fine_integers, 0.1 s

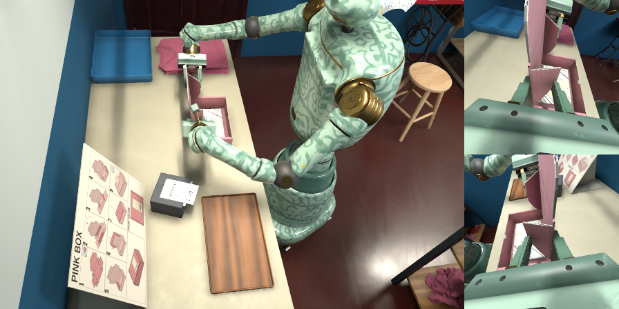R 544 -135 154, 0 87 -50, 100 3 5, 42. L 541 56 153, 4 -86 -50, -100 -2 -5, 42. Base. Camera 603 947 1123, -14 -60 -79, -99 11 10
54363,-13529,15358,-15433,-16332,-9472,4186,54065,5558,15263,15899,-16081,9732,4238,0,0,0

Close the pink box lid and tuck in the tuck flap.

54255,-11458,15368,-15434,-16316,-9502,4157,54045,3447,15313,15907,-16064,9759,4206,4,-6,-3
